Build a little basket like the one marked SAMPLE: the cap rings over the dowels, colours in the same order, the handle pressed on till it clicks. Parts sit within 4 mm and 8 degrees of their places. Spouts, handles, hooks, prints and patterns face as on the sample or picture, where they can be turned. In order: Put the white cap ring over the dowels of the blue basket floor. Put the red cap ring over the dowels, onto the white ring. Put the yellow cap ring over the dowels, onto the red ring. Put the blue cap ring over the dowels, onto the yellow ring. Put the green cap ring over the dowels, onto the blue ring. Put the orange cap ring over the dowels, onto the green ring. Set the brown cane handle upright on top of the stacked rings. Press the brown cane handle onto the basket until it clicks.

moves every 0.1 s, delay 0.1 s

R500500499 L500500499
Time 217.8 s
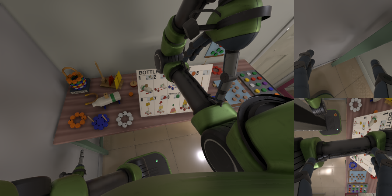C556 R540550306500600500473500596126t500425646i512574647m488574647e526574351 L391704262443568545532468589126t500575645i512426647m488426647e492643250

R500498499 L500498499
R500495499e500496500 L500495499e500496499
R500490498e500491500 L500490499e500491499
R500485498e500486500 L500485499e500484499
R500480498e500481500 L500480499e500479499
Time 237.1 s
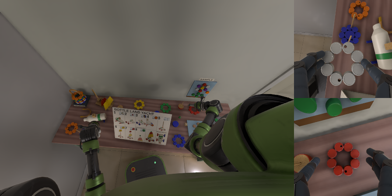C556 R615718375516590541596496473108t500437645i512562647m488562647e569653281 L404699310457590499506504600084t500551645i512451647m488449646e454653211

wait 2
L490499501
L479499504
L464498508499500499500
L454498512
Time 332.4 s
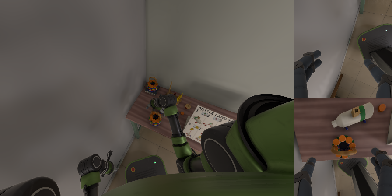C556 R520685348504600506589499455126t500426646i512573646m488573646e555656258 L439705260473596511592529475100t500559645i512442647m488442646e466636178

R502502502493508504500
hold
R500500500499502501500
R500500499
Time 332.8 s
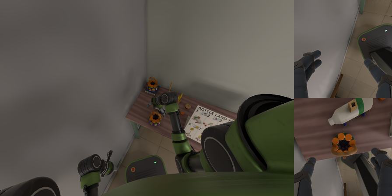C556 R521685349500600500586499449126t500426646i512573646m488573646e554656260 L439705260473596510592529475100t500559645i512442647m488442646e466636178

hold
hold
R501512499
R501524499500501500500
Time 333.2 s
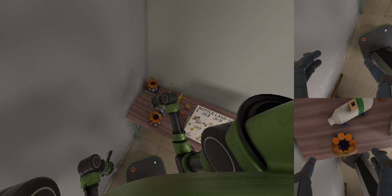C556 R521685349500600500586500449126t500426646i512573646m488573646e554656260 L439705260473596511592529475100t500559645i512442647m488442646e466636178

R501537499
R500543499
R500546500500501500500
R500546499
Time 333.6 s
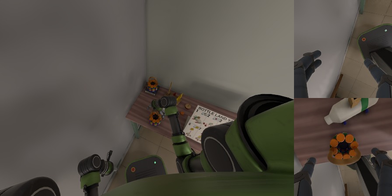C556 R521699349500600499585500448126t500426646i512573646m488573646e555656257 L439705260473596511592529475100t500559645i512442647m488442646e466636178

R501541499
R501534499
R500522500
hold
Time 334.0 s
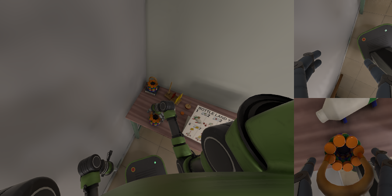C556 R521711349500600499585499447126t500426646i512573646m488573646e555656256 L439705260473596511592529475100t500559645i512442647m488442646e466636178

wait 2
R500500499
hold
R500501499
R500503500
R500505500
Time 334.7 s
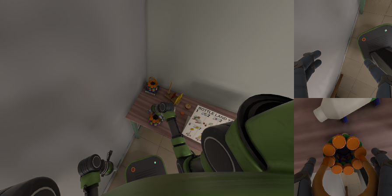C556 R521712349500600500585500447126t500426646i512573646m488573646e555656256 L439705260473596511592529475100t500559645i512442647m488442646e466636178

R500507500
R500508500
R501508499t500499499
R501510499
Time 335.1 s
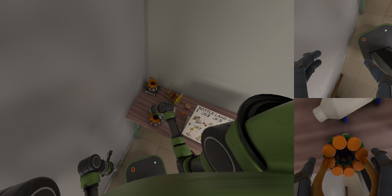C556 R521713349500600500585500447126t500426646i512573646m488573646e555656256 L439705261473596511592529475100t500559645i512442647m488442646e466636178

R501511499m500500501
R501513499i500500501
R501514499
R500501501500500500500
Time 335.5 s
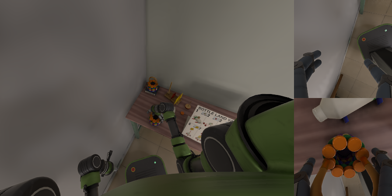C556 R521714350500600500585500447126t500425645i512574646m488575646e555656257 L439705261473596511592529475100t500559645i512442647m488442646e466636179

R501500500t500501501
Rm500497501
Ri500498501
Rt500502501
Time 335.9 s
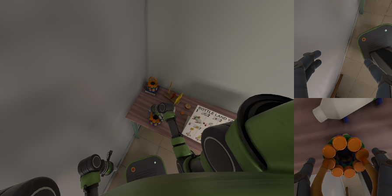C556 R521714349500600500585500447126t500425645i512574647m488573647e555656256 L439705260473596511592529475100t500559645i512442647m488442646e466636178

hold
hold
R501494498i500498500
R501483497
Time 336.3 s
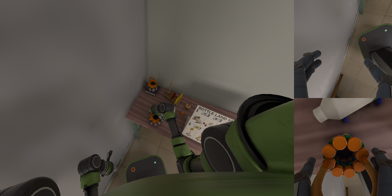C556 R521714349500600500585500447126t500426646i512574647m488573647e555656256 L439705261473596511592529475100t500559645i512442647m488442646e466636178

R501466498
R500450498
R501439498t500500499i500501500m500501500
R501434497
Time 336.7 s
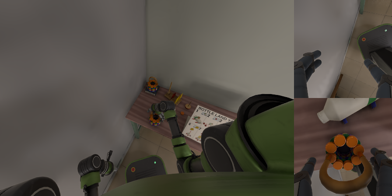C556 R521703349500600501585500447126t500427646i512572647m488572647e555656256 L439705260473596510592529475100t500559645i512442647m488442646e466636178

R509440489502500503500t500499500
R520452478505501507500t500499500
R526469470508501510500
R526483470508501510500
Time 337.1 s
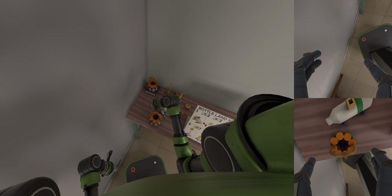C556 R524684345496600504585506447126t500426646i512573647m488573647e555655250 L439705260473596510592529475100t500559645i512442647m488442646e467636178

R519492478506501507500
R511497487503501504500
hold
hold
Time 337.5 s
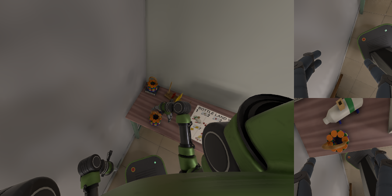C556 R530681339488599511583516447126t500426646i512573647m488573647e554654241 L439705261473596511592529475100t500559645i512442647m488442646e466636179

hold
hold
R500500500
hold
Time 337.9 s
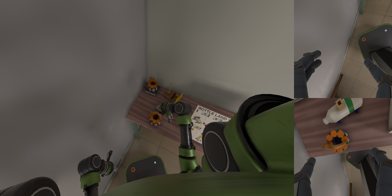C556 R530681338488599510583516446126t500426646i512573647m488573647e554654240 L439705260473596510592529475100t500559645i512442647m488442646e466636178

hold
hold
hold
hold
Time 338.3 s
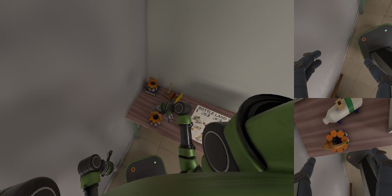C556 R530681338488599510583516446126t500426646i512573647m488573647e554654241 L439705260473596511592529475100t500559645i512442647m488442646e466636178

hold
hold
hold
hold
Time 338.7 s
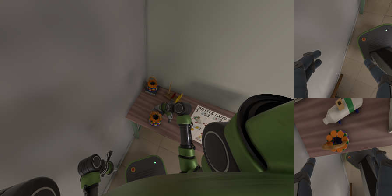C556 R530681338488599510583516446126t500426646i512573647m488573647e554654241 L439705260473596511592529475100t500559645i512442647m488442646e466636178

hold
hold
hold
hold
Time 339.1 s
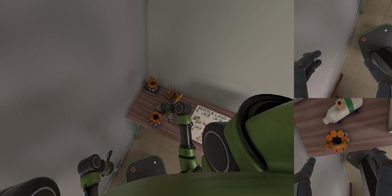C556 R530681338488599510583516446126t500426646i512573647m488573647e554654241 L439705260473596511592529475100t500559645i512442647m488442646e466636178

done
